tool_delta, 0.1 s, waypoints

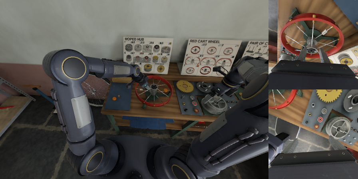R 457 462 302, 0 100 0, 90 0 43, 110. L 93 536 454, 47 85 22, -42 0 91, 44. Base. Head 5 52. Camera 679, 0 79 62, 100 0 0

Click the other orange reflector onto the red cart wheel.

R500500500500500500500 L587533461500501500500 B500499500 E498500
